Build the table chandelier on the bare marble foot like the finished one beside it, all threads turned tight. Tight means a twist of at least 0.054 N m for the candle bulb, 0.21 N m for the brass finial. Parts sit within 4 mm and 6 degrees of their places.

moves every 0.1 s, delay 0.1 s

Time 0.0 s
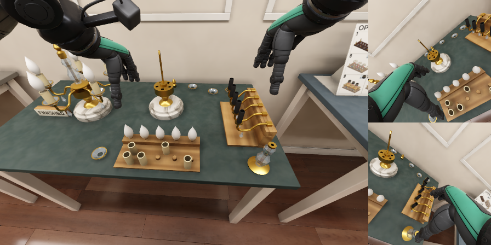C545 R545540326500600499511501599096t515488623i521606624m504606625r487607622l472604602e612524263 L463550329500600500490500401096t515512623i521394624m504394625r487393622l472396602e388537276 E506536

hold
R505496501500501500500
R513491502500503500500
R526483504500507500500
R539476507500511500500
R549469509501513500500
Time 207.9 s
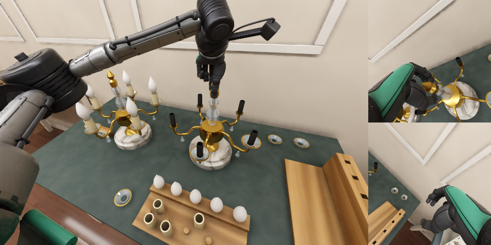C540 R622514304500600500520500598041t515519624i523575625m506575625r490540566l478539560e618509208 L519554352500600500486500401029t515476624i524432626m506431626r490460566l478461560e434526316 E523532

L500500500500507500500t500494500i500501500m500506500
L500500500500523500500t500496499i499504499m500503499
L500500500499540500500t501487496i498509498m500506498r500499498l501499498e474508494
L500501500499550500500t501480493i498513497m500509496r500500497
L501500500500550499500m500507497l501500497
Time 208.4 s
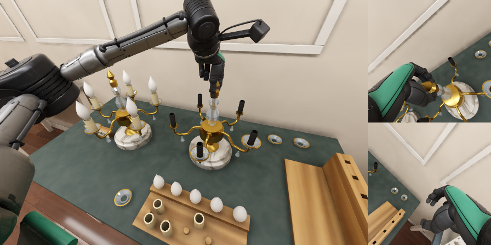C540 R622514304500600500520500598041t515519624i523575625m506575625r490540566l478539560e618509208 L519554352500600500456500410020t517470625i524434626m506437625r490460565l479461559e428528315 E523532

L502500499501539499500t494480493i498513496m500508497r500500497l501500497
L501499499501527499500t492479492i498514495m500509496r500500497
L501499499500496500500t490478492r500500497l500500498
Lt489478492m501507497r499500497l500500498
Lt488478492l500500498
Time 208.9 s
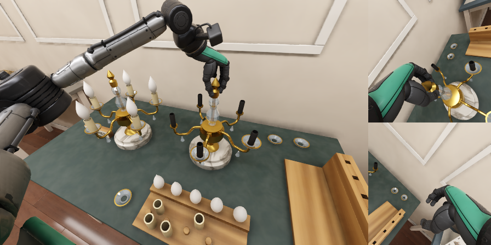C540 R622514304500600500520500598041t515519624i523575625m506575625r490540566l478539560e618509208 L519554352501600500415501447018t523469624i523435626m505439625r491460561l479460555e423532314 E523532

Li499513496r500499498l500499498
hold
Lt490473489i499515495m500510495r500499499l500499498
L500499500500501500500t491467485i498518494m500513494r499499499
L500499500500503500500t491466484m500514493l500499499
L500499500500504500500t491466484i497518493r500499499
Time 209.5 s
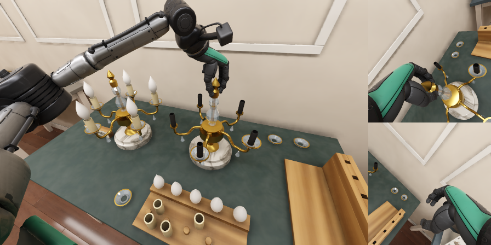C540 R622514304500600500520500598041t515519624i523575625m506575625r490540566l478539560e618509208 L519554352501600500422500437018t520470624i524435626m505438625r490459557l478459551e423531314 E523532

L501499500500505500500t491466484r500499499
L501499499500510500500t494468485r500499499
L501499499500515500500t494469486i498518494m500513494r500499499
L501499499500519500500
L502499499500519500500t494470487m500512495
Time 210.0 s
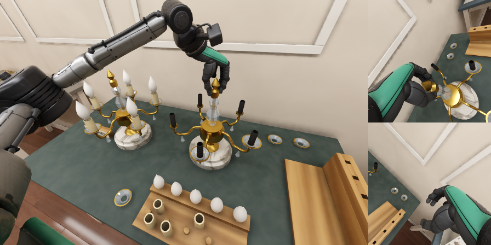C540 R622514304501600500520500598041t515519624i523575625m506575625r490540566l478539560e618509208 L519554353500600500413501450017t515469624i524434626m506439625r490457556l478458551e423532314 E523532

L502499499500513500500
Lt494471488i498518494m500510495
Lt496472488i498516494
Lt496473489i498516495
Lt496480493i498512497m500507497
L501499498499500500500t498493498i499504499m500502499
L501499498499499500500t500501500i500499500m500499500
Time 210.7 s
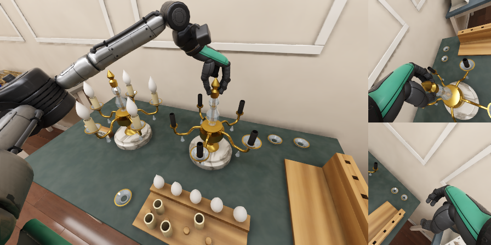C540 R622514304501600500520500598041t515519624i523575625m506575625r490540566l478539560e618509208 L520554353501600500407501463017t513469624i524435626m506439625r490457556l478458551e424534314 E523532

L501499498499498500500t500501500i500499500m500498500
L501499498500495500500t500501500i500498500m500498500
L500499498500480500500t500501500i500498500m500498500e495493498
L499500498500463501500t501505500i500495500m500494500r500501501l500501501
L499499499500454501500i500497499m501494500r500503503l500501504
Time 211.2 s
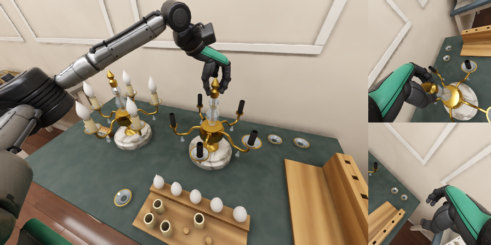C540 R622514304500600500520500598041t515519624i523575625m506575625r490540566l478539560e618509208 L520554352501600499413501452024t513473625i524433626m505436625r490457556l478458551e423533314 E523532

L500499499500452500500t501503499i500499499r500502506l500501503
L500500500500452500500t501500500r500501504l501501505
L500500500500455501500t501499500r500500503l501501504e528487506
L500499500501471501500m500501500r500500502l501501504
L500499500501488501500r500500502l500500502
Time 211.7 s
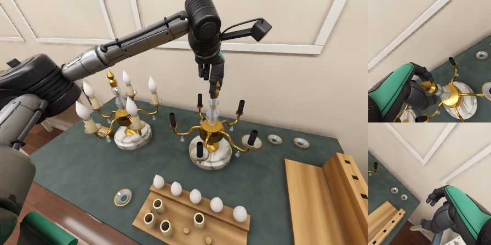C540 R622514304501600500520500598041t515519624i523575625m506575625r490540566l478539560e618509208 L520554352502600499475499403031t514476624i524430625m506430625r490460562l479460557e431527316 E523532

Lr500500502
Lr500500502l500500501
Lr500500502
hold
Lt500495500i500505500m500505500
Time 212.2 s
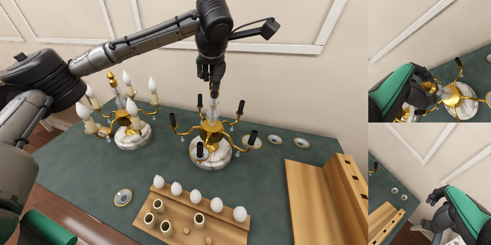C540 R622514304500600500520500598041t515519624i523575625m506575625r490540566l478539560e618509208 L520554352501600500485500401031t515476624i524430625m506431625r490460565l479461560e433526316 E523532

L499500500500501500500i500510500m500509500
L498500500500502500500t500495500i500507500m500505500
L499500500500503500500t500499500i499500500m500501500
L499500499500503500500t501486496i498505498m500505497r500500499l500500499
L499500499500503500500t503472489i498513495m499512494r500500497l501500497
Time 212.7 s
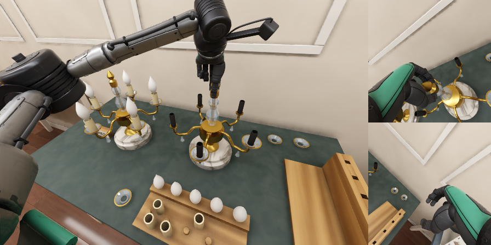C540 R622514304500600500520500598041t515519624i523575625m506575625r490540566l478539560e618509208 L519554352501600500482500402022t515472625i524435626m506436625r490460566l479461560e433526316 E523532

L500500499500503500500t504464484i497519493m499517492
L500500500500503500500t503473489i498515495m499513494r500500497l501499497
L500499500500508500500t503477492i498514496m500511496r500500497
L500499500500516500500r500500497l500500498
L500500500500523500500t502475490i498515495m500511495r500500497l500500498
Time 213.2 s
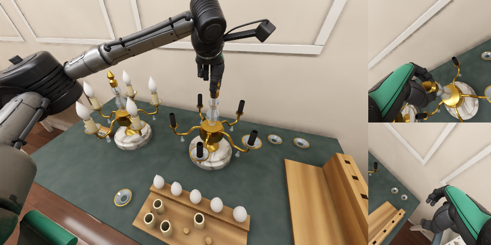C540 R622514304500600500520500598041t515519624i523575625m506575625r490540566l478539560e618509208 L519554352500600500473500404018t516469624i524435625m506438625r490460561l479460555e431527316 E523532

L500500500499526500500t501471488i497517494m499512494l500500498
L501500499499526500500t500468486i497519493m499513494r500499498l500499498
L501500499500526500500t498467485i497521492m500513494r500499498l500499498
L501499499500521500500t496467485e491501497
L502499498500512499500t494467485m500511495r499499499l500499499
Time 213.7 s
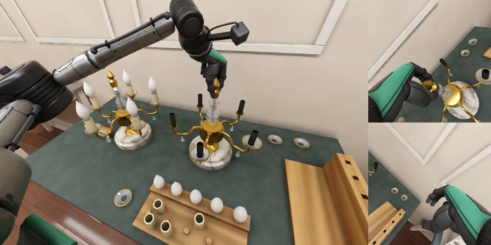C540 R622514304500600500520500598041t515519624i523575625m506575625r490540566l478539560e618509208 L519555353500600500435500424016t523469624i522434625m505441624r491459557l479459552e425530314 E523532

hold
L502499497500501500500t491467485m500510495r500499499l500499499
hold
Lt490468485r500498499
L501499499500500500500t489468485m501509495
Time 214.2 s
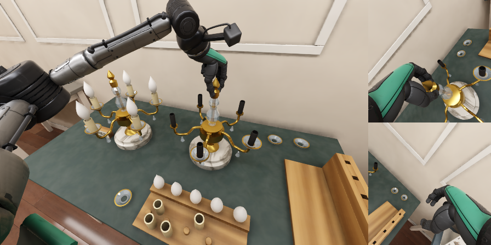C540 R622514304501600500520500598041t515519624i523575625m506575625r490540566l478539560e618509208 L519555353501600500431501428016t523469624i522434625m505441624r490458556l478458551e423530314 E523532

hold
Lt488467484
L501499499
R501503501t500496500i500504500m500504500 Lt496481493i500513496m500506497
R502511504500501500500t500490500i500510500m500510500 L502500498499500500500t499497499i500502499m500501499
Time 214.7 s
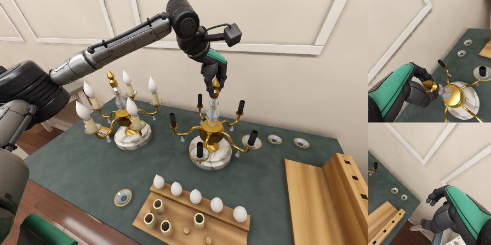C540 R622514304501600500520500598042t515518624i523575625m506575625r490540566l478539560e618509208 L519555353501600501431501427017t522469624i522434625m506441624r490457556l478458551e423530314 E523532

R505522508500502500500t500486500i500514500m500514500 L502500498499499500500t500501500i500499500m500499500
R507536514500503500500 L502500497499498500500t499501500i499499500m500498500
R510547518500505500500 L502499498500497500500t500501500i500499500m500498500
R511555522500506501500 L502499498500497500500t500502500i500498500m500497500
R512559524501506501500e503513506 L501496498t498508500i500493500m500490500r500502502l500501502
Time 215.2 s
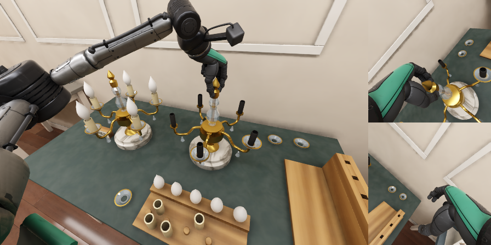C540 R625530311501600499525500597070t515504625i523590625m506590625r490540566l478539560e620514209 L519555352501600500434501425022t522472624i522431626m505438624r490457556l478458551e424530314 E523532

R512561524501506500500e502511508 L501489499t495510500i501493500m501486500r500501504l500501503
R511561524501506500500 L500478500t494507501i501496500m502487501r500503504l501502505
R511561525501506500500 L500465500t496503500i501500500m501496501r500501506l500501503
R512561525500506500500 L495456502500499501500t498500500i501501500m500501501r500500504l501502503
R512561525500506500500e497512523 L484451505500498501500t499500500r500500504l501502503
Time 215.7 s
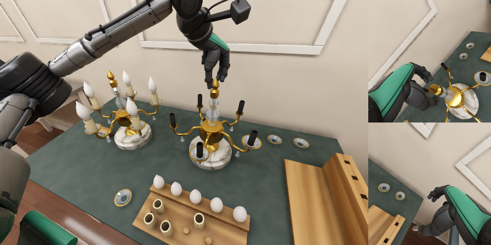C540 R631562323500600500535500594071t515504624i523590625m506590625r490540566l478539560e621521215 L519544352501600500434501425041t516481624i523425626m507424625r490460562l478460556e426527314 E523532

R512561525501506500500 L471453509500498500500t499500500l501501503
R511560525501506499500 L458459513500497500500r500500502
R510556523501505499500 L450467516499497500500e479490490
R508546519501504499500 L446473518499497500500r500500501e475493488
R507534515501504500500 L445477518500497500500
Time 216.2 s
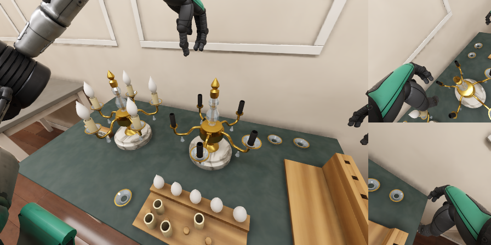C540 R637590334500600499543501590071t515504624i523590625m506590625r490540566l478539560e618529228 L504525357500600500438500422040t516481624i524426626m506425626r490459565l479461559e421520311 E523532

R505523510 L445481517500497501500
R503514506 L449483516500497501500
L459488513500497501500
R500501501 L470492510
L480495507500499500500
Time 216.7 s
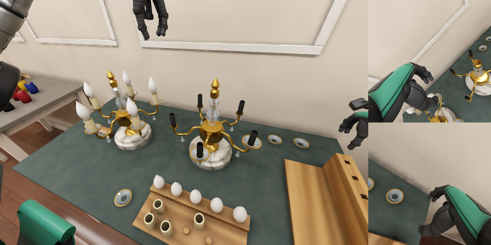C540 R639602339500600500546500589071t515504624i523590625m506590625r490540566l478539560e615534235 L476515366500600499442500418040t515481624i524426626m506425626r490460566l479461559e412519306 E523532

L487497504500499500500
hold
L499499500
hold
hold
B499500503
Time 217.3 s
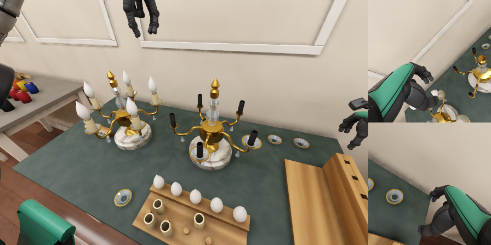C540 R639602339500600500546500589071t515504624i523590625m506590625r490540566l478539560e615534235 L471514368500600499443500418040t515481624i524426626m506425626r490460566l479461559e410519306 E523532

B496501515
B491502533
B486503550
R497497499500501499500 B483503560
B482503564
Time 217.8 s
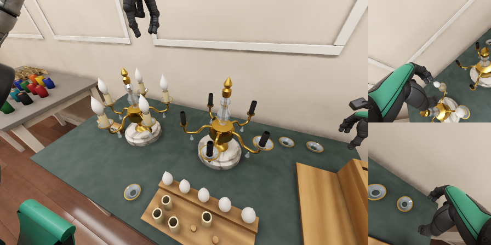C540 R639602339499600500546500589071t515504624i523590625m506590625r490540566l478539560e615534234 L471514368500600499443499418040t515481624i524426626m506425626r490460566l479461559e409519305 E523532

B483503559
B487502547
B492501529
hold
hold
